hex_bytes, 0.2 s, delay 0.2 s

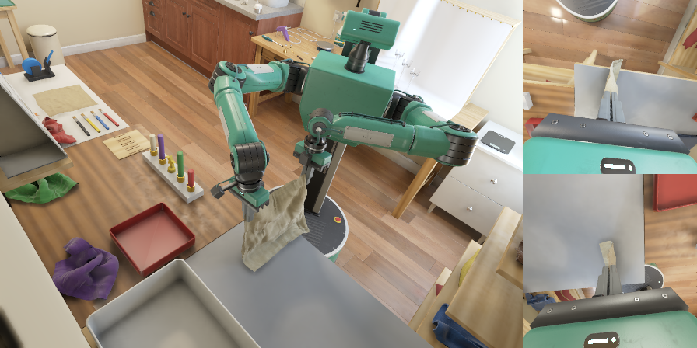R 63 700 586, 11 99 -3, -69 10 71, 2. L 247 701 762, 1 99 -13, 70 -10 -71, 2. Base. Camera 1727, 10 67 74, 99 -14 0

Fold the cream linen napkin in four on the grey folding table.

80F9208D081E7FE802FFD80B6E18CA7C77F9800FFF800800800
